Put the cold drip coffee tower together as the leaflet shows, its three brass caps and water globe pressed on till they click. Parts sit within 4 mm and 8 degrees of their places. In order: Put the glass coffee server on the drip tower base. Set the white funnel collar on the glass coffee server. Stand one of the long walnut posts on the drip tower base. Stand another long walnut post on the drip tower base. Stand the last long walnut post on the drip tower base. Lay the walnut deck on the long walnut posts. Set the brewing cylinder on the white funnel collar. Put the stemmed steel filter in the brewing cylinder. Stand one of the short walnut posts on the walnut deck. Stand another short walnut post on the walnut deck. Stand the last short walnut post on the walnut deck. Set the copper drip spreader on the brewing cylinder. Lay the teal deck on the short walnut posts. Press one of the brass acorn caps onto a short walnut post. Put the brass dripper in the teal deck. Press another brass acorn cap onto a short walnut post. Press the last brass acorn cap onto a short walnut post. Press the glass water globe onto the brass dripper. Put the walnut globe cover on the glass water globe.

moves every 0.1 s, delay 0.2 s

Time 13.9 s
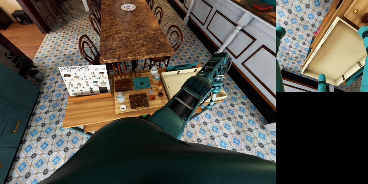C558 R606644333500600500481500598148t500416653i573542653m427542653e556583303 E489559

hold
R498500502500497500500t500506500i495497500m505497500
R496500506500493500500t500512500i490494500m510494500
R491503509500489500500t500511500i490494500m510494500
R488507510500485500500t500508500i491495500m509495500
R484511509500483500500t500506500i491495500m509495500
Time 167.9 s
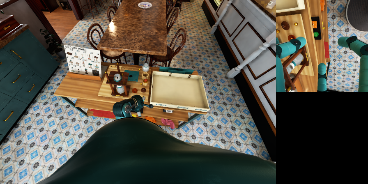C558 R500660318510597522432522430072t500455653i538522653m462522653e499646239 E489559

B557494415
B554495420
B551495427
B546496435
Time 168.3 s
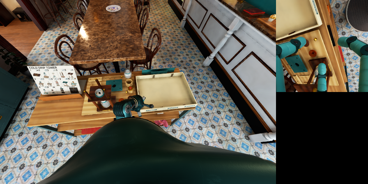C558 R500660318510597522432522430072t500455653i538522653m462522653e499646239 E489559

B541496443
B534497454
R500499498 B527498464
B519498476
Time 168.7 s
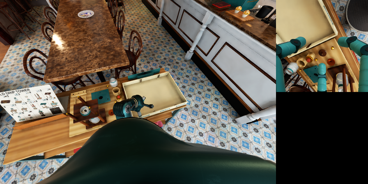C559 R500660317510597521432522430072t500455653i538522653m462522653e499646239 E489559

R499499498 B512498485
hold
hold
hold
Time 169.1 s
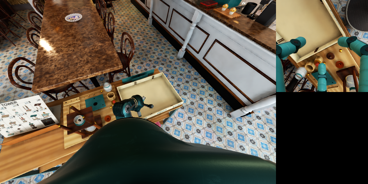C558 R499660318510597522432522430072t500455653i538522653m462522653e499646241 E489559

hold
hold
hold
B500500500 E504500
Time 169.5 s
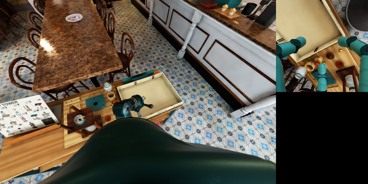C558 R499659318510597522432522430072t500455653i538522653m462522653e499646243 E489559

E522500
E553500
E588500
E617500
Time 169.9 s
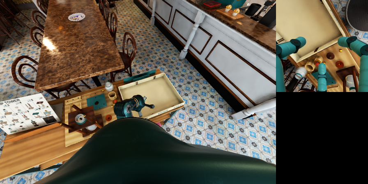C558 R503660318510597521429522433072t500455653i538522653m462522653e499646242 E491559

E632500
E630500
E612500
E579500
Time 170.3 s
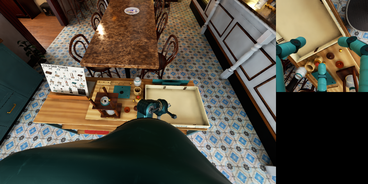C558 R541660307519597514407522472072t500455653i538522653m462522653e504646242 E518559

hold
hold
hold
hold
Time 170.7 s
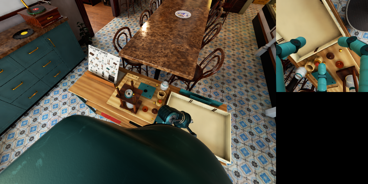C558 R563660290523597507403522504072t500455653i538522653m462522653e507646240 E537559

hold
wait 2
R495506506500496500500
R490512512499491501500
R485521517499486502500
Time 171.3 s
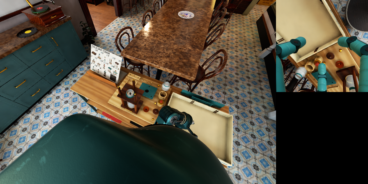C558 R564660289523597507403522505072t500455653i538522653m462522653e507646240 E538559

R483528520499483502500
R481531521498482502500
R481531522498481502500
R481530522498480503500
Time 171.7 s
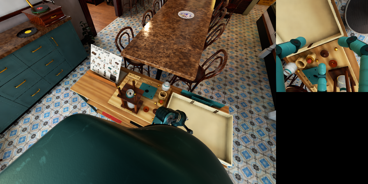C558 R558668296519598509403520488072t500455653i538522653m462522653e505646236 E538559

R482529521498480503500
R482527521498481503500
R482526522498481502500
R481525523498480502500
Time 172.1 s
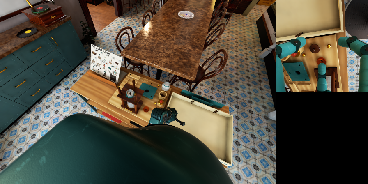C558 R550680305513599510409516461072t500455653i538522653m462522653e505646233 E538559

R481525523498480502500
R481524523497481502500
R480524523497481502500
R479523525497481502500
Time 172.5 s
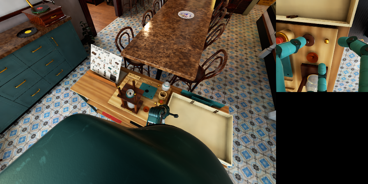C558 R543691314508599509424512436072t500455653i538522653m462522653e506646235 E538559

R478523526497481502500
R477523528497481502500
R475523529497481502500
R475522530498482502500
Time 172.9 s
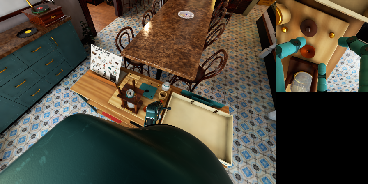C558 R534701324504600505444506418072t500455653i538522653m462522653e508646242 E538559

R476520529498484502500
R481518523499488501500
R486515516500492501500
R493509507500496501500
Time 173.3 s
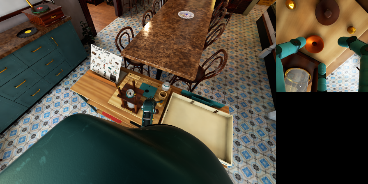C558 R523711336501600500467501406072t500455653i538522653m462522653e509645254 E538559

hold
R500500499
hold
R500501500
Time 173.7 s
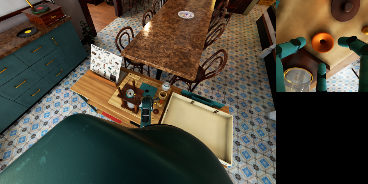C558 R520715340500600500474500403072t500455653i538522653m462522653e509644259 E538559

R500507499
R500514499
R499519499
R499519499
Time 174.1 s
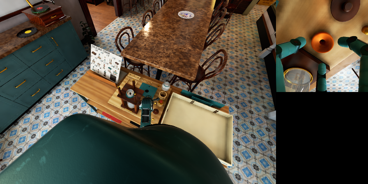C558 R520716340500600500474500403072t500455653i538522653m462522653e509644259 E538559

R500516499
R501512500
R500507500
R500503500
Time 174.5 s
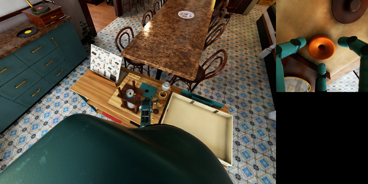C558 R519723340500600500474500403072t500455653i538522653m462522653e510644260 E538559

hold
Rt500503500i497499500m503498500
Rt500509500i493496500m508496500
Rt500512500i489494500m511494500
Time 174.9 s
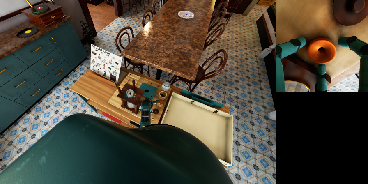C558 R519725340500600500474500404072t500455653i538522653m462522653e510644261 E538559

Rt500512500i489494500m510494500
Rt500505498i494496498m507496498
Rt500511496i486492494m514492494
Rt500518493i477487489m523487489
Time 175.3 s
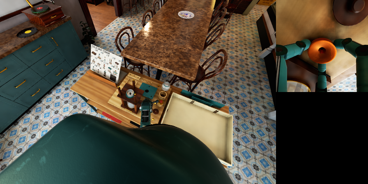C558 R519725340500600500474500404052t500466653i530517653m470517653e510644261 E538559

Rt500519493i476486489m524486489
Ri477487490
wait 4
R500499501
hold
hold
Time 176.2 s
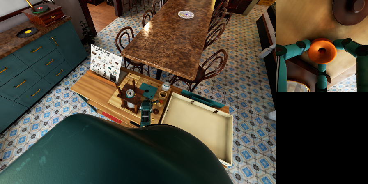C558 R519725340500600500474500404050t500467652i529517652m471517652e510644261 E538559

hold
R500489500
R502478501500501500500
R508468504500505500500
R515462507500510500500
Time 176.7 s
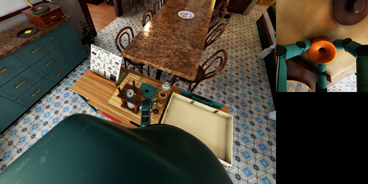C558 R519724340500600500474500404050t500467652i529517652m471517652e510644261 E538559

R518456507499512500500
R518451505498513500500
R517448502498514500500
R513447499497515500500
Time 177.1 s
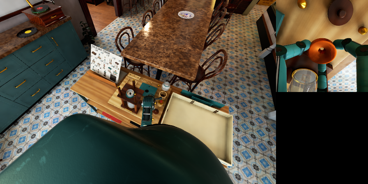C558 R524708342499600500463500407050t500467652i529517652m471517652e510644261 E538559

R506447495495515500500
R499446494494513499500
R492447495494510497500
R487448498494506494500
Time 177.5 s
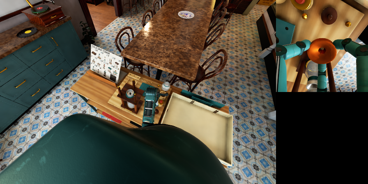C558 R530687342499600497445497417050t500467652i529517652m471517652e511643265 E538559

R490448505496503492500
R494448511498502491500
R491450517500504492500
R483456520500506494500
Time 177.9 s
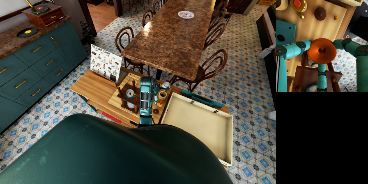C558 R526665341506599491436496423050t500467652i529517652m471517652e509639275 E538559

R470467521499508497500
R458479519498509499500
R450491515498509501500
R448499512499509502500
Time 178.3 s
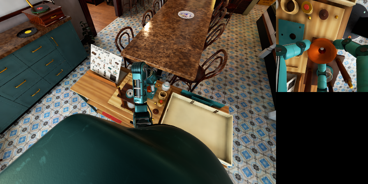C558 R519647348513599490430502429050t500467652i529517652m471517652e504631290 E538559

R450510507501508504500
R455518504504507505500
R464524499507505505500
R473525496508503505500
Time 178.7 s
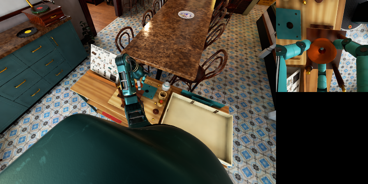C558 R499646353509599487421499438050t500467652i529517652m471517652e494625296 E538559

R482523493508501505500
R489518494506500504500
R495510497504500503500
R499504499
